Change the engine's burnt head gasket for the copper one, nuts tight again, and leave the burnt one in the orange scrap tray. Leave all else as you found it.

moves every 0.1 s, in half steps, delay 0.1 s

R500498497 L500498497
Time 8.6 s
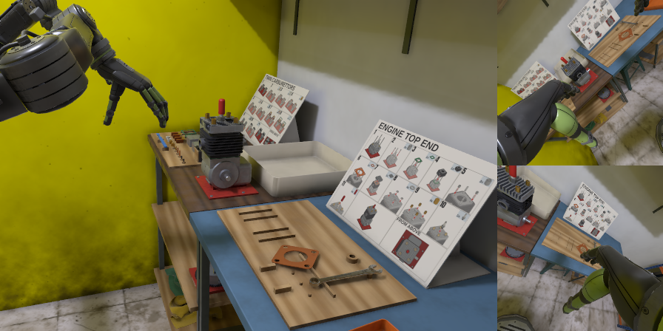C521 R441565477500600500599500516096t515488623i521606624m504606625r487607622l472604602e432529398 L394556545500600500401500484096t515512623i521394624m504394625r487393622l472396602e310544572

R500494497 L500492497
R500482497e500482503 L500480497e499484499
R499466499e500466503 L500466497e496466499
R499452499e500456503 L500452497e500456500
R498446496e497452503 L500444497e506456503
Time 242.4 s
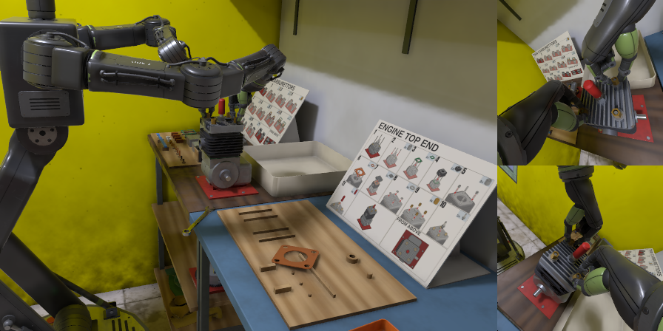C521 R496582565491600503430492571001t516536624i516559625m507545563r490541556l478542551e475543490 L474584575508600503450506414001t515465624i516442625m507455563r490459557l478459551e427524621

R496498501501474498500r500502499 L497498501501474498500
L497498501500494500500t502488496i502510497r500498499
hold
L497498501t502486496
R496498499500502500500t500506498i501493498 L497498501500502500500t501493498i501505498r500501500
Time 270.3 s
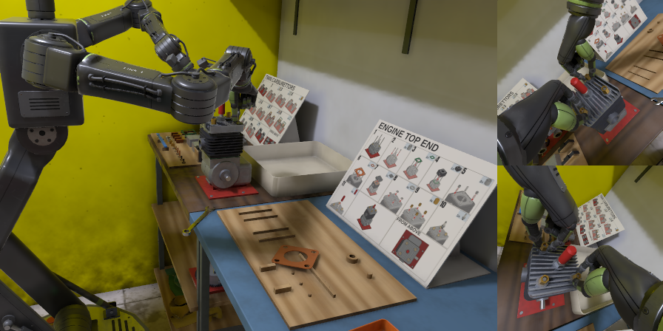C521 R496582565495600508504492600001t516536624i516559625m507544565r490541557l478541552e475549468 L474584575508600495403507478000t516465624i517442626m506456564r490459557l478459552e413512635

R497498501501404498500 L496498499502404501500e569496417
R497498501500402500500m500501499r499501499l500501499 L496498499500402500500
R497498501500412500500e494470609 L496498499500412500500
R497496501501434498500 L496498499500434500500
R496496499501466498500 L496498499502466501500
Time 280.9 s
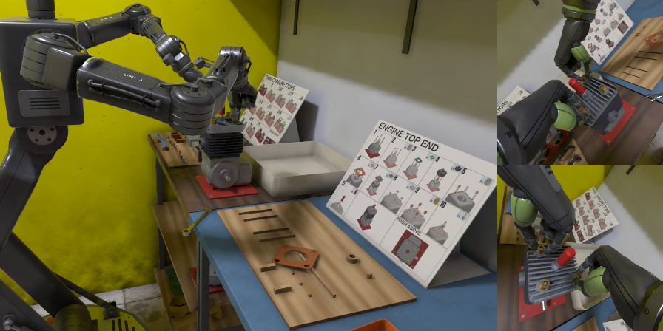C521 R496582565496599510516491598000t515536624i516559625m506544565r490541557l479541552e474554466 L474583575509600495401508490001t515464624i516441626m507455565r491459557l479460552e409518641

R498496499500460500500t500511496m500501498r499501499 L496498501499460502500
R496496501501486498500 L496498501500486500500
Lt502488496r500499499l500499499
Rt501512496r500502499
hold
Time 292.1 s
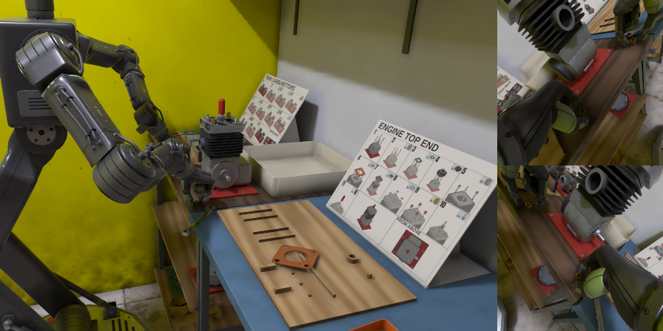C521 R469638534500599513566490575006t515533623i516563625m507545563r490543556l478542551e447579433 L449639586508599491401509513009t515470624i515436626m506456566r490458558l478460553e389555652

Rt500495501 Lm500500505l500500504
Lt500501500m500499504r500500504l500500502
Rt500495501 Lm500500502r500500502l500500502
Rt500495501 Lm500501503r500500502
Lm500500502
Lm500500502r500500502l500500501
hold
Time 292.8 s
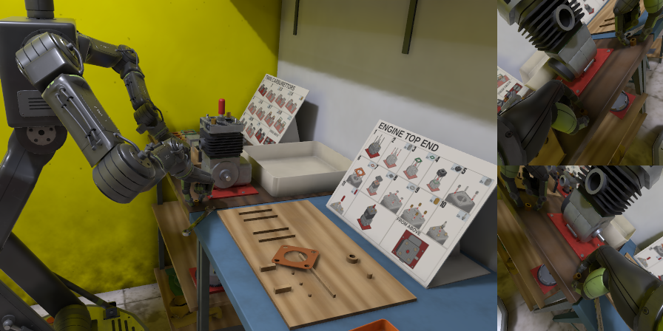C521 R469638534500599513566490575009t516531624i516563625m507545563r490543556l478542551e447579433 L449640586507599491401509513010t515471624i515435626m507457574r490459566l478460559e389555652

hold
Rt499495501 Ll501501501
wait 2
R499480497 L499470497
R499456497 L497438497
R500432500t500501500i500501500m500499503r500499502l500499502 L496412499e495442513
R500420500r500499504l500499503 L497398501e493430514
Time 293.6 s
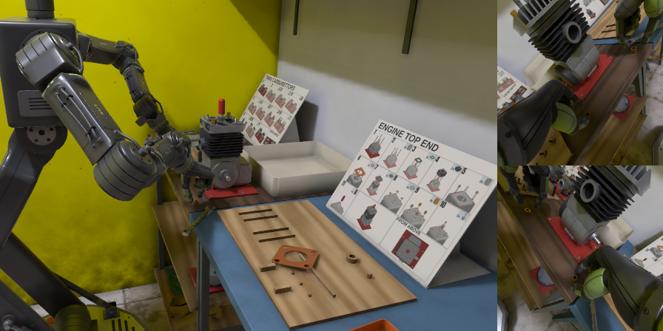C521 R469630534500599513566490575013t515527624i516564625m507545564r490542556l478541551e448576432 L449628586508599492401509513010t515471624i515435626m507457574r490459566l479461560e388548654

R498414499m500499507r500497505l501497504 L498392499e489426513
R497410501t500501500m499500505r500499506l501499505e513480500 L496392499e486428510
R500410500m499501504r500500504e523464500 L499390497e483428506
R496414499500500500500m500500502r500500504l500500503e529454502 L501390498500502500500e480430503
R498410499m500500502r500500502 L506392500500510500500e477428498
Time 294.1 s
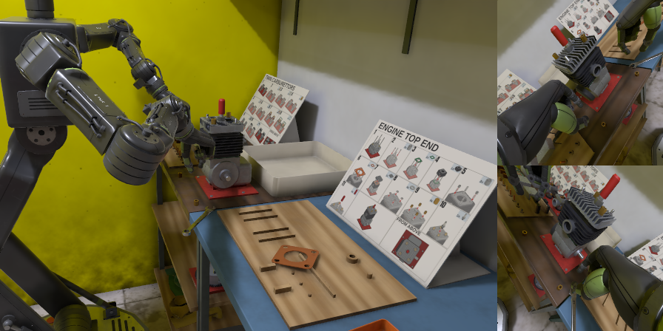C521 R469606533501599513565490575011t515529624i516565625m506545570r490541564l479539557e454566431 L450598586508599491401509513010t515471624i515435626m507457574r490459566l479461560e383528657

R498412499m500500502r500500502l500500502 L516400504500518500500e476428496
R498426499m500500502 L531422507501530503500e486434491
R500438500m500500502r500500501 L543446509501540503500e501446485
R500444500 L549458512500544500500
R502446505500504500500 L551466512501544498500e519496494
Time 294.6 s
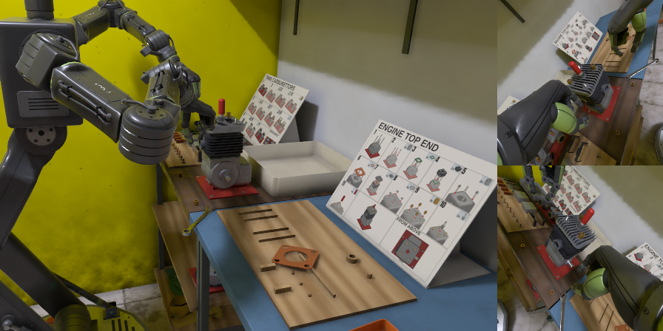C521 R469587533501599513565490575011t515529624i516565625m506544573r490541566l478539559e459558433 L459579589505599491410508542010t515471624i515435626m507457574r490459566l479461560e381513654

R507450511500508500500m500499501 L551476512501546498500e535532498
R510452514498512499500 L549484512502548501500e546552498
R514454524497518501500 L554486509502552501500e561566490
R525458543497528501500 L565484509503564499500e584566473
R529468560497534501500 L571488503503574499500e604544449
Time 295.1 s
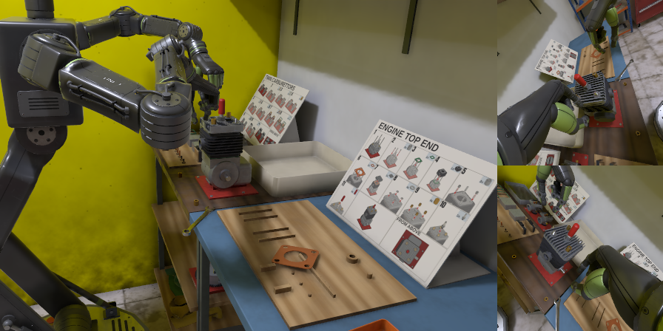C521 R473574539502599511576491564010t515529624i516565625m506543574r490541566l478539559e468554447 L475574592500600491440507580010t515471624i515435626m507457574r490459566l479461560e396526651

R522486568498530499500 L570496483501576498500
R512500566498524499500 L561502467501574498500
R504504553501516498500 L549504460501566498500
R500504536501510498500 L535504464501552498500
R498502516 L516502480501528498500
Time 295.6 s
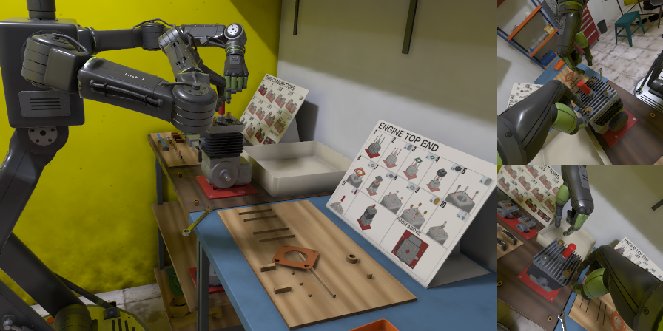C521 R478574555504600509588492547010t515529624i516565625m506543574r490541566l478539559e474554469 L491575585494600492499508600010t515471624i515435626m507457574r490459566l479461560e424532627

L502500494
hold
hold
hold
hold
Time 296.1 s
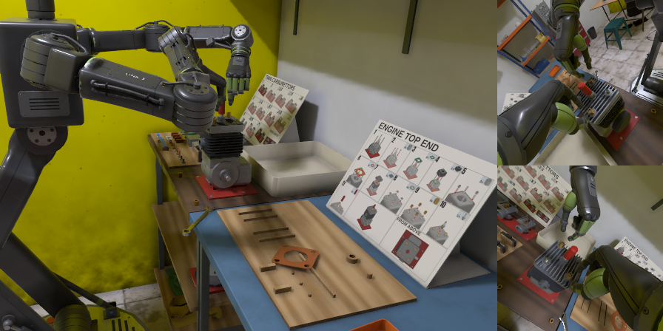C521 R477574556504599509588492547010t515529624i516565625m506543574r490541566l478539559e474554470 L492576584495600493503507600010t515471624i515435626m507457574r490459566l479461560e426532625

R501498498 L497498501
hold
hold
R497502501500530500500e504492531 L493506495502500501500
R500506506500560500500e510470561 L493514491
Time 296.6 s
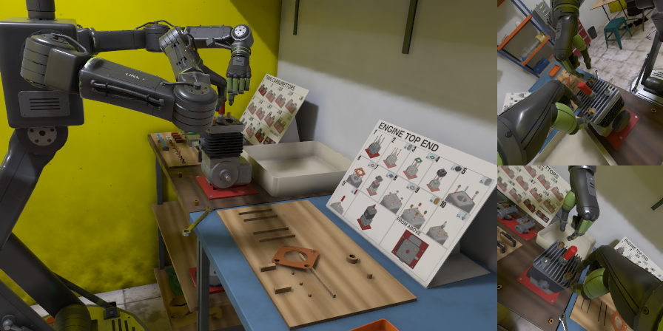C521 R478574556504599509592492539010t515529624i516565625m506543574r490541566l478539559e475553472 L491576584494600493503507600010t515471624i515435626m507457574r490459566l479461560e425532625

R498508510500570500500e510450572 L493518491
R499506508499572502500e506442570 L492518493
R501506509499572502500e502416571 L494516493
R502508507498570499500e495404566 L496514494e501502498
R501510503498566499500e487420564 L495512496e505500498
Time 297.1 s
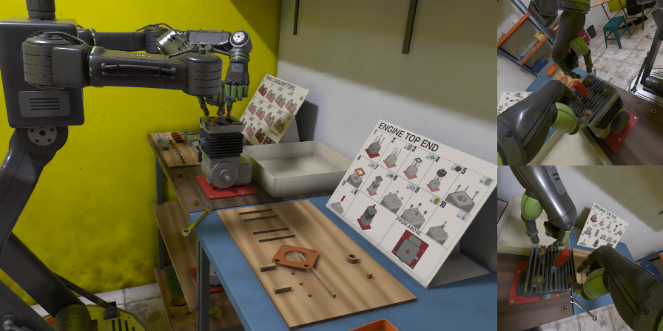C521 R479577558508600504596494473010t515529624i516565625m506543574r490541566l478539559e476534491 L490582582494600494503507600010t515471624i515435626m507457574r490459566l479461560e425534626

R501516504500558500500e485444554 L497510497e505506498
R499522502500536500500e489474536 L497514497
R500522500500514500500e496492511 L499510497
R499514497 L499504497
hold
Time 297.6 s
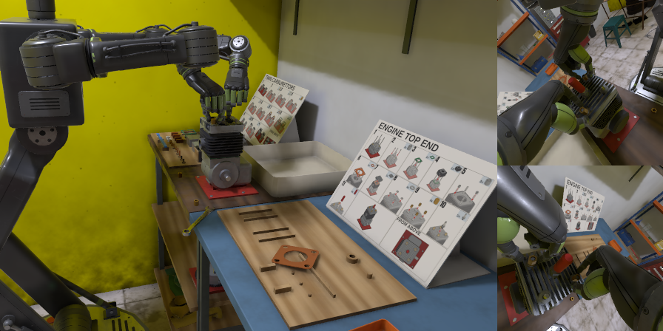C521 R479583559508600501584493446010t515529624i516565625m506543574r490541566l478539559e473527499 L490585582494600494503507600010t515471624i515435626m507457574r490459566l479461560e425536626

hold
hold
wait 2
L497498497
hold
hold
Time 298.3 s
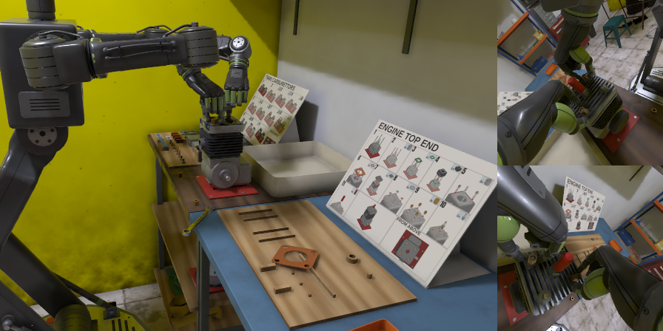C521 R479583559508600501584494447010t515529624i516565625m506543574r490541566l478539559e473527499 L490585582494600494503507600010t515471624i515435626m507457574r490459566l479461560e425536626

hold
Rt500505500i500497501 Lt500496501i501506500
Re499492502
Rt500505500i500496500 Lt500495500i501507500
Rt499504500i500494500 Lt500494499i500502499
Rt499500500i500494500 Lt500494499i500501499
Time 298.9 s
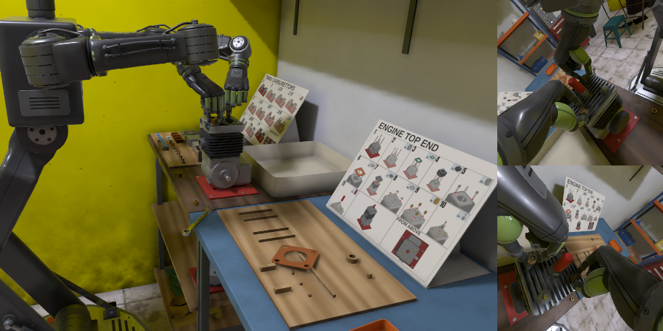C521 R479583559508600501584494447003t515533625i516560626m506543574r490541566l478539559e473526499 L490585582494600494503507600003t515466625i516440626m507457574r490459566l479461560e425535626

Rt500499500i501495500 Lt500497500
Rt501504499i501496499 Lt500497499i501508498r500500499
Rt501510497i501492497m500500498r500500499l501500499 Lt501493497i502514496m500500497r500500497l500500498
Rt501515495i502488495m500500497r500500497l501500497 Lt501489496i503517495l501500497
Ri502488495m500500497 Lt501488496m500500497r500500497
Rm500500497r500500497e498490499 Li502514495m500500497r500500497l501499497
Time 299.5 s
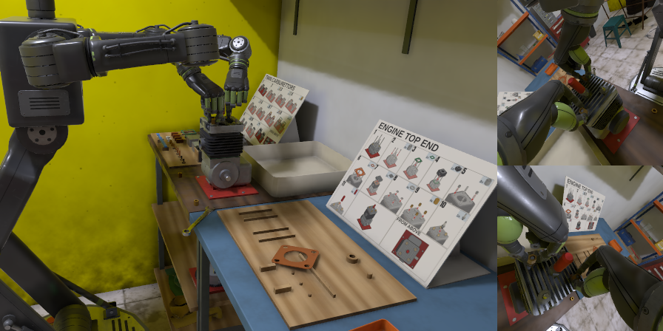C521 R479583558508600501584494447001t515534624i516557625m506543572r490541564l479539557e473526499 L490585581494600494503507600000t515464624i516441626m507457571r490459564l479461557e425535626

R498496499500498500500t501513496m500500497r500500497l501500498 L496498499500498500500m500500497r500500497
R498496499500488500500m500500497l501501498e498476493 L496498499500492500500m500500497r500500497l500500498
R499496497502474501500m500500497r500500497l500501498e497460484 L497498501500482500500m500500497r500500497l500500498
R499498497503452499500m500500497l500500498 L496498501500466500500
R499498497501426498500m500500497r500501497l500500498 L496498501500448500500t502488496m500500497r500499497l500499498
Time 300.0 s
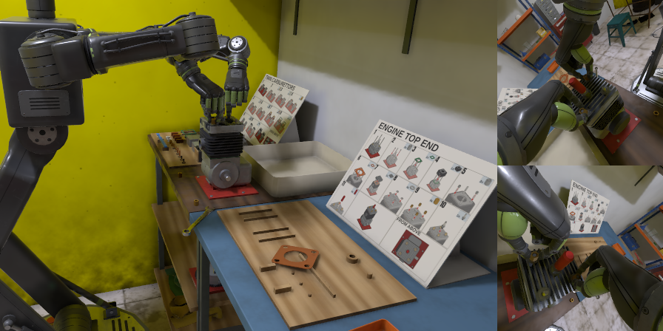C521 R479583558508600503591494460001t515535624i516558625m507544568r490540560l479540554e473519495 L490585581495600493493507599000t514464624i516442626m507456567r490460559l479460554e422535631

R499498497500410500500 L497498501500438500500
R501498498500406500500m500500497r500501498l500501498 L497498501500434500500t504488496m500500497l500499498
R501498498500404500500 L496498501501432498500m500499498r499499498e459460536
R499498497501404498500m500501498r500501498 L496498501501430498500
R499498497503408497500 L496498501500434500500
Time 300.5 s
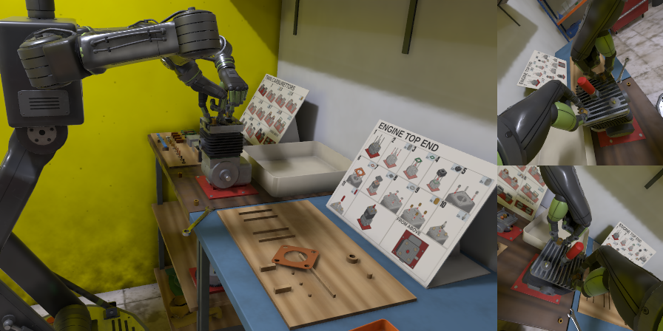C521 R479583558504600508590493543001t515535624i516558625m507544564r490541557l478541552e474519469 L490585581500600492438506578000t514464624i516441626m507456563r490458556l478459551e410527642

R499498497506414496500e487512419 L496498501500440500500
R499498497508422496500 L496498501500444500500
R499498497508436496500 L496498501500454500500
R499498497507448498500 L494498500500464500500e503480491
R498500499506454500500 L494498498500468500500
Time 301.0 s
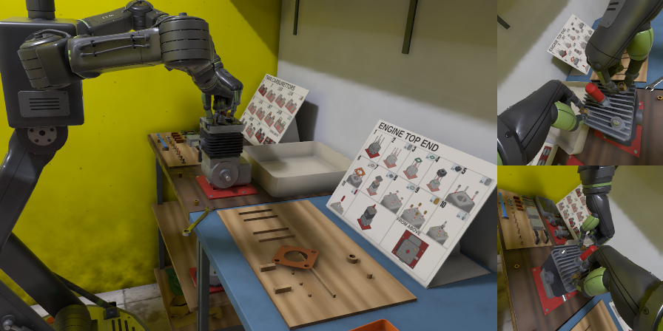C521 R479583558500599515538486591001t516536624i516559626m507545563r490542556l478541551e471521454 L490584581504600493408507539001t515464624i516441626m507455563r490458556l478459551e408514640

R500498500506456500500t500510497i502485495r499501500l500501500 L496498501500468500500e506502496
R500498500504454499500e506542496 L496498499500466500500
R500498500503450499500 L496498499500464500500
R498498499503460499500 L496498499500472500500
R498498499503480499500
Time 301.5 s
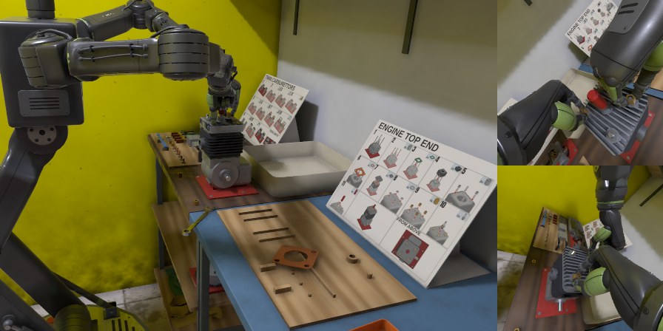C521 R480582559494598518496482598001t516536624i516559626m507545563r490543556l478542551e472530453 L490584581506600494401507509001t515464624i516441626m507455563r490458556l478459551e410513638

hold
hold
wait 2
R496498501
R496496501
hold
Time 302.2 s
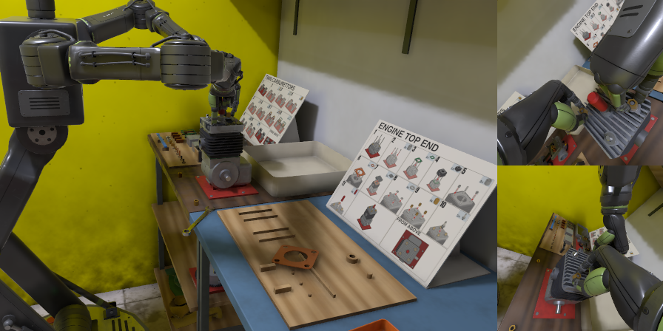C521 R479582559493598518492482598001t516536624i516559626m507545563r490543556l478542551e472530453 L490584581506600494400507506001t515464624i516441626m507455563r490458556l478459551e410513638

hold
R496496499500502500500t500505499i501493498 Lt501494498i501507498
R496496499500504500500t500501500i500501500 L496498501500504500500t500501500i500501500
R496498499500516500500t500498500i500502500 L496498501500516500500t500502500i500498500
R496498499500530500500t500496500i499504500 L497500501500530500500t500504500i499496500
